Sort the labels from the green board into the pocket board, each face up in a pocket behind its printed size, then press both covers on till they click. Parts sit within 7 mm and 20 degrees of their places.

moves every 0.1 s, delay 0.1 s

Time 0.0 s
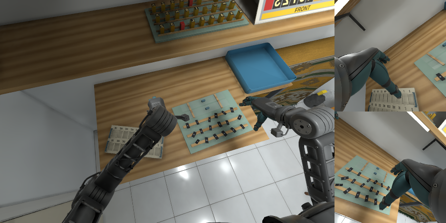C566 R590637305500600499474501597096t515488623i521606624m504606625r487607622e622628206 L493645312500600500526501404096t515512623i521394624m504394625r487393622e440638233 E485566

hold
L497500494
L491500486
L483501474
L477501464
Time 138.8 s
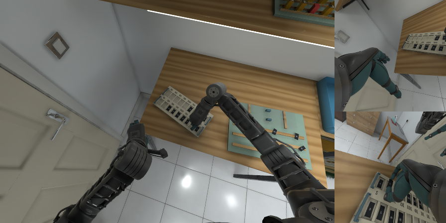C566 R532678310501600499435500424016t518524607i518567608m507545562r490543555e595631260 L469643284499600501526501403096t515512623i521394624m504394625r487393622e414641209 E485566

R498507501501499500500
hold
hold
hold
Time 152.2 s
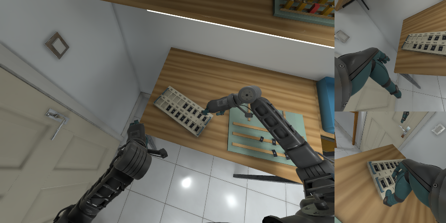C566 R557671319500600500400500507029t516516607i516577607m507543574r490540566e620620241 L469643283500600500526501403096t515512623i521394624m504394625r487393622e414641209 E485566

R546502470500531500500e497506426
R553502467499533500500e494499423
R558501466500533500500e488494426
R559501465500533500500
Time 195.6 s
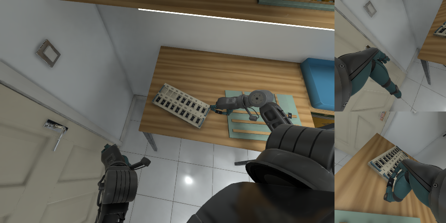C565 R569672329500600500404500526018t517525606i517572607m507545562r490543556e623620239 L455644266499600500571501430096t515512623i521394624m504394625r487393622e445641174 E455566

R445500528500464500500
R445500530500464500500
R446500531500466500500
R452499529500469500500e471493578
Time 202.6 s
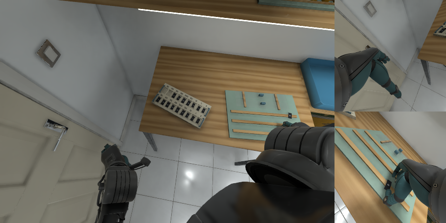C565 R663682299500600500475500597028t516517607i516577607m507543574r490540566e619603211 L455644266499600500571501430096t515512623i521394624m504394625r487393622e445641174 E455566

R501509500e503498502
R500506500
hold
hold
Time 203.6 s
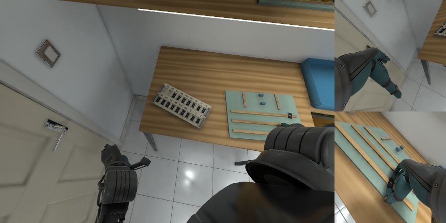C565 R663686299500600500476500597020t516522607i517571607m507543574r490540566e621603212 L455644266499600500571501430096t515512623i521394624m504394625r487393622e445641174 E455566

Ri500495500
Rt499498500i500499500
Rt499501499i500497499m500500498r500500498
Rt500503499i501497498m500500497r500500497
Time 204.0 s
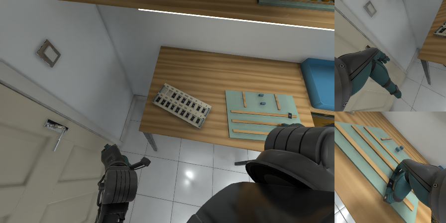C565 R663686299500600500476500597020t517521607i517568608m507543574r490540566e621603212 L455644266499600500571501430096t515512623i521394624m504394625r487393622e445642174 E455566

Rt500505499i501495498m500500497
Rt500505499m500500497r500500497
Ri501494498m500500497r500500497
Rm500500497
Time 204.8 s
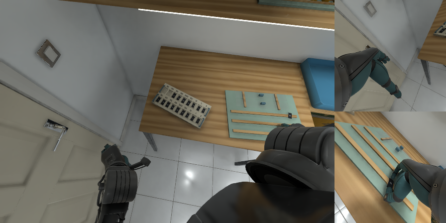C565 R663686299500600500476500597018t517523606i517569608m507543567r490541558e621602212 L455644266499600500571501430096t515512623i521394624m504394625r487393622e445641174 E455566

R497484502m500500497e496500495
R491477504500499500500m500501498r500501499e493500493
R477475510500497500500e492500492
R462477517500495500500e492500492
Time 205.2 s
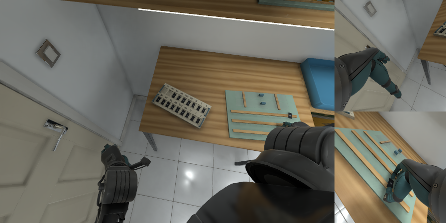C565 R661679300500600500476500597018t517523606i517569608m507544564r490542557e619602210 L455644266499600500571501430096t515512623i521394624m504394625r487393622e445641174 E455566

R449483522500493500500e495501495
R443491524500491500500
R440497526500490501500
R439498527500489501500e508502510
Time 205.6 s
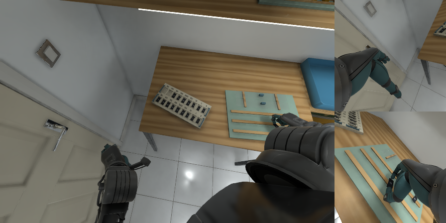C565 R641672308501600500466501594018t517524606i517569608m507544563r490542556e617602208 L455644266499600500571501430096t515512623i521394624m504394625r487393622e445642174 E455566

R439499526500488500500e512502514
R439500525500486500500e502519518
R439500526501484501500e495533523
R438499527501482501500e501529530
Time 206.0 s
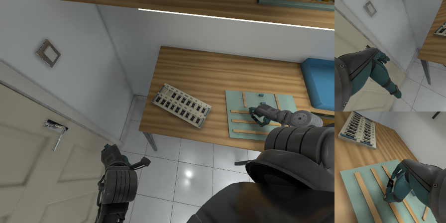C565 R615672319501600499450501587018t517524606i517569608m507544563r490542556e619606213 L455644266499600500571501430096t515512623i521394624m504394625r487393622e445641174 E455566

R440499527500480500500e511520538
R441499526500478500500e515516545
R440500526500475500500e514516553
R439500525500473500500
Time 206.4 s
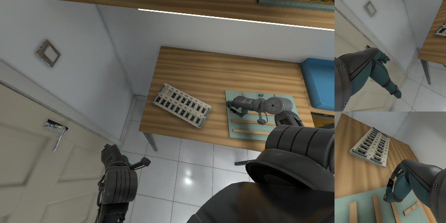C565 R589672331501600500427500568018t517524606i517569608m507544563r490542556e622616229 L455644266499600500571501430096t515512623i521394624m504394625r487393622e445642174 E455566

R440499526500471500500
R440499526500469501500
R440500526500467501500
R440500525500465500500
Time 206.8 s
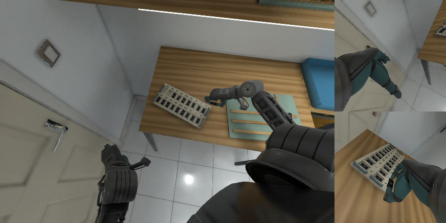C565 R559672344500600500403500525018t517524606i517569608m507544563r490542556e625622267 L455644266499600500571501430096t515512623i521394624m504394625r487393622e445641174 E455566

R443499524500465500500
R448499523500466500500
R453500521500468501500e462499563
R456500519500470501500e456500553
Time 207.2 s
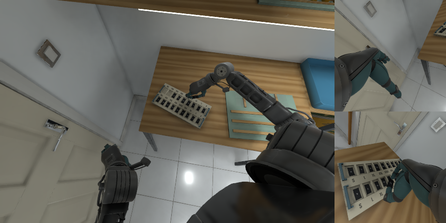C565 R538672353501600500402501480018t517524606i517569608m507544563r490542556e617621293 L455644266499600500571501430096t515512623i521394624m504394625r487393622e445641174 E455566

R457501518500471500500e452496548
R458503519501471500500
R458506519501471501500
R460510517500473501500
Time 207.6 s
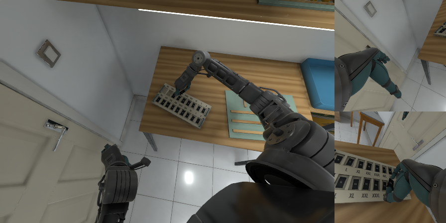C565 R518674362500600500424500435018t517524606i517569608m507544563r490542556e589621317 L455644266499600500571501430096t515512623i521394624m504394625r487393622e445641174 E455566

R466514515501477500500
R476515511501483500500
R488514505501490500500
R496510502
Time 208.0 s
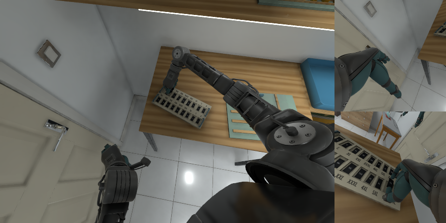C565 R505680367500600500447499415018t517524606i517569608m507544563r490542556e570619323 L455644266499600500571501430096t515512623i521394624m504394625r487393622e445642174 E455566

hold
R499501500500500500500
hold
R500500500
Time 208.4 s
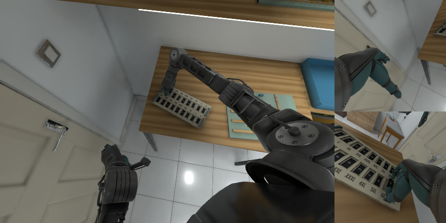C565 R504682367500600500448500414018t517524606i517569608m507544563r490542556e568619323 L455644266499600500571501430096t515512623i521394624m504394625r487393622e445641174 E455566

R500502500500501500500i501493497m500501499r500501499
R500507500500503500500
R500510499500504500500
R500510499
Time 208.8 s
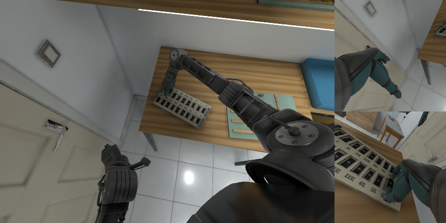C565 R504683367500600500447500415018t517524606i517569608m507545563r490543555e568619323 L455644266499600500571501430096t515512623i521394624m504394625r487393622e445642174 E455566

R499506500500501500500
R499502500
hold
hold
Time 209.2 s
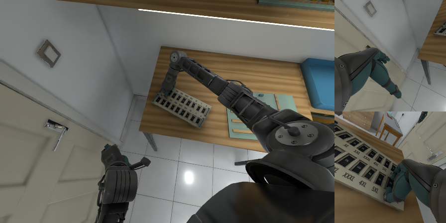C565 R504686367500600500445500417018t517524606i517569608m507545563r490543555e568620322 L455644266499600500571501430096t515512623i521394624m504394625r487393622e445642174 E455566

hold
Rt499501500i500496499
R500499500t501500500i500499500
R500498500t500498500i500502500
R500496500t500495500i500504499
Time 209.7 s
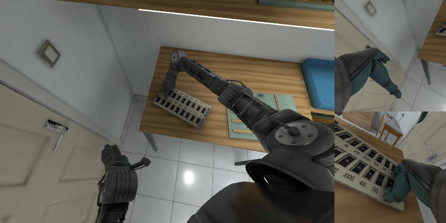C565 R504686367500600500445500417019t517523607i517569609m507545563r490543555e568620322 L455644266499600500571501430096t515512623i521394624m504394625r487393622e445641174 E455566

R500493500t498492501i499509499m500499503r500499503
R501489500500501500500t498495500i499507499m500499506r500499505
R508482499500506500500t499498500i499504500r500499506
R517478496499512500500m500500506r500499505
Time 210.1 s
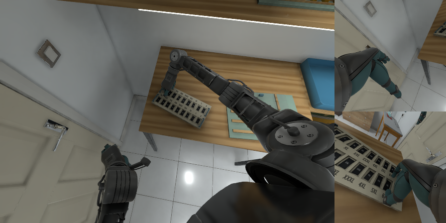C565 R504683367500600500444500417029t516516607i516577608m507544566r490542558e569620322 L455644266499600500571501430096t515512623i521394624m504394625r487393622e445641174 E455566

R530480493499521500500i500499500m500500505r500499505
R540484491500529500500m500499505r500499504
R544490489500531500500r500499503e572491475
R542494489499531501500e564490471
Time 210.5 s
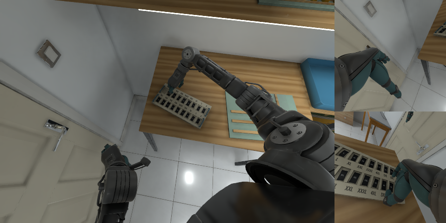C565 R516674364500600500423500437029t516517607i516577608m507544573r490541564e590620317 L455644266499600500571501430096t515512623i521394624m504394625r487393622e445642174 E455566

R541497489499531501500e549503458
R546500488499533501500e540511445
R551502487499535500500e537509440
R554501488500536499500
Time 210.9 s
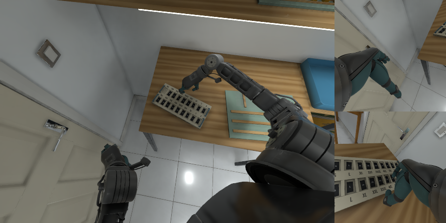C565 R537672359499600500401499486028t516517607i516577608m507543574r490540566e617621293 L454644266499600500571501430096t515512623i521394624m504394625r487393622e445641174 E455566

R556501489500536500500
R558501488500536500500
R560501487499536500500
R561500486500536499500
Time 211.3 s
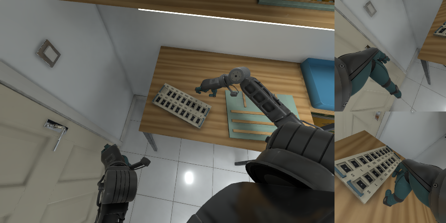C565 R558672355499600500405499532028t516517607i516577608m507543574r490540566e625621272 L455644266500600500571501430096t515512623i521394624m504394625r487393622e445641174 E455566

R562501486500536499500
R563501486500534500500
R564501486500532500500
R564500486500530500500
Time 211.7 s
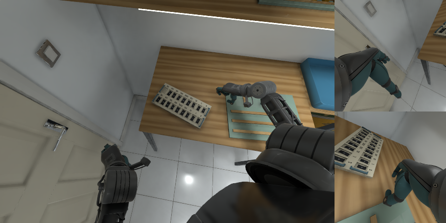C565 R585672349499600500435500576028t516517607i516577608m507543574r490540566e625620246 L455644266500600500571501430096t515512623i521394624m504394625r487393622e445641174 E455566

R563501486499528500500
R564501486499525499500e488499474
R564501486500523499500
R563501486500522500500
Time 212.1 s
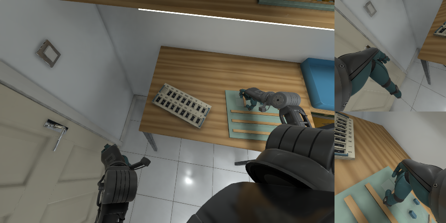C565 R617672342500600500476500597028t516517607i516577608m507543574r490540566e619619229 L455644266499600500571501430096t515512623i521394624m504394625r487393622e445641174 E455566

R564501486500520500500
R565500486500519499500
R564500486500517499500
R564500486500516499500
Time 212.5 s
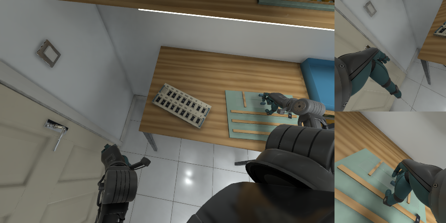C565 R641672336500600500502500600028t516517607i516577608m507543574r490540566e619618226 L455644266499600500571501430096t515512623i521394624m504394625r487393622e445641174 E455566

R562502486500514500500
R559506487500513500500
R552511489500511499500
R540514491500509499500
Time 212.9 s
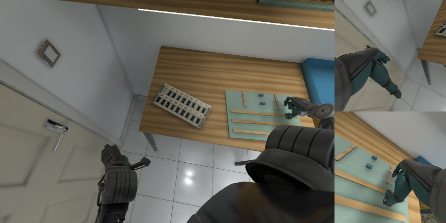C565 R670674329499600500526500597028t516517607i516577608m507543574r490540566e623616229 L455644266499600500571501430096t515512623i521394624m504394625r487393622e445641174 E455566

R526515494500506499500
R514515497
R506511499
R502505499499501500500
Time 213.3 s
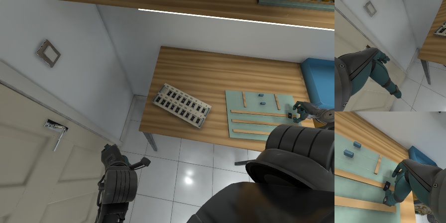C565 R681680327500600500533500594028t516517607i516577608m507543574r490540566e623617232 L455644266499600500571501430096t515512623i521394624m504394625r487393622e445641174 E455566

hold
hold
R499506501
R499512502500502499500
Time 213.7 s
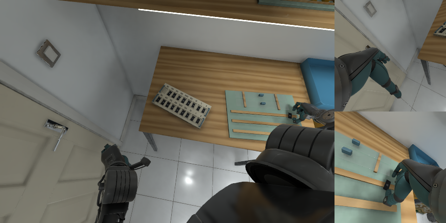C565 R681680327500600500534500594028t516517607i516577608m507543574r490540566e623617232 L455644266499600500571501430096t515512623i521394624m504394625r487393622e445641174 E455566

R500513502
R500510500
R500505500
hold
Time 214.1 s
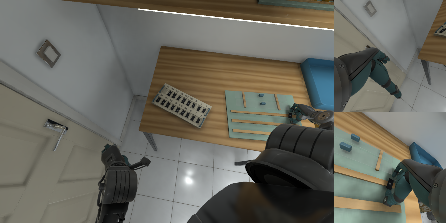C565 R681685328501600500535500594028t516517607i516577608m507543574r490540566e622619233 L455644266499600500571501430096t515512623i521394624m504394625r487393622e445641174 E455566

hold
hold
Rt501506499i501495500
hold
Ri501495500
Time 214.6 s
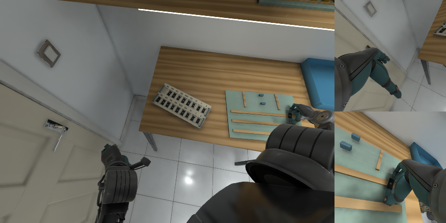C565 R681686328501600500535500594022t517521606i517573608m507543574r490540566e622619234 L455644266499600500571501430096t515512623i521394624m504394625r487393622e445641174 E455566

Rt500502500i500495500
Ri500495500
Rt500499500i501495500
Ri500498500
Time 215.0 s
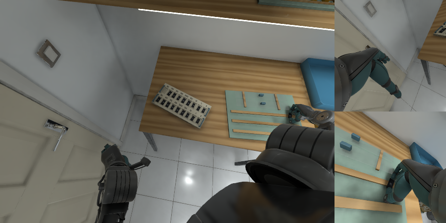C565 R681686328501600500535500594019t517522606i517569608m507543574r490540566e622619234 L455644266499600500571501430096t515512623i521394624m504394625r487393622e445641174 E455566

Rt500502499i500497498m500500499r500500499
Rt500504499i500496498m500500497r500500497
hold
Rt500505498i501494498m500500497r500500497
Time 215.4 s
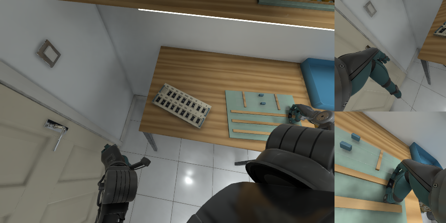C565 R681686328501600500535500594019t517522607i517569608m507543571r490540563e622619234 L455644266499600500571501430096t515512623i521394624m504394625r487393622e445641174 E455566

Rt500504498m500500497r500500497
Rm500500497
Rm500500497r500500497
hold
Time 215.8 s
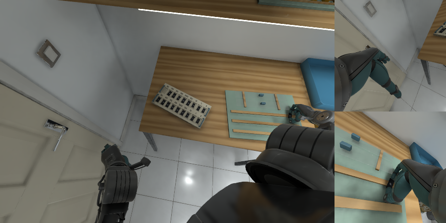C565 R681686328501600500535500594018t518523607i517569608m507543568r490540560e622619233 L455644266499600500571501430096t515512623i521394624m504394625r487393622e445641174 E455566

R500498500m500500497r500501497
R500492500
R496484501500499500500
R489477503500498500500m500501498r500501498
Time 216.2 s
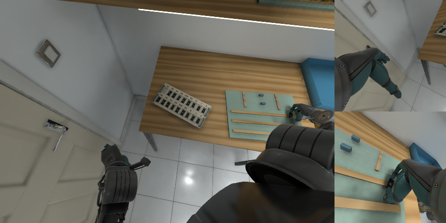C565 R681683328501600500535500594018t518523607i517569608m507543565r490541557e622619233 L455644266499600500571501430096t515512623i521394624m504394625r487393622e445641174 E455566

R475475506500495501500
R458477510500491501500
R444484513500488500500
R437492514500486500500
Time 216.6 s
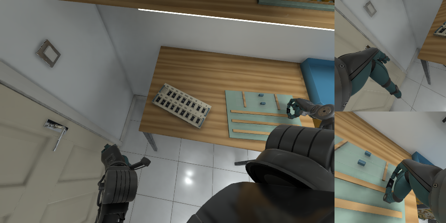C565 R664673332501600500523500597019t518523607i517569608m507544564r490542556e621616227 L455644266499600500571501430096t515512623i521394624m504394625r487393622e445641174 E455566

R434497516500485501500
R433499516500484501500
R433499516500482500500
R433500516500481500500
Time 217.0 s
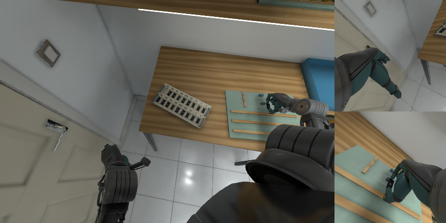C565 R635672338501600500500500600019t518523607i517569608m507544564r490542556e619618227 L455644266499600500571501430096t515512623i521394624m504394625r487393622e445641174 E455566

R434500516500479501500
R434500516500478501500t498504498m500501499r499501500
R434499516500476501500
R434499516500474501500e508506529
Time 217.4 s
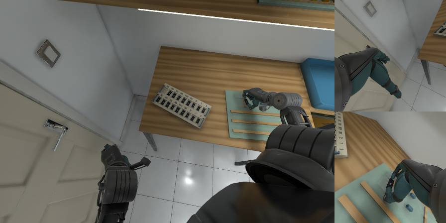C565 R610672344501600500472500596019t517523607i517569608m507545563r490543556e620620231 L455644266499600500571501430096t515512623i521394624m504394625r487393622e445641174 E455566

R434499516500472500500
R434500516500470500500
R434500515500468500500
R434500516500466501500
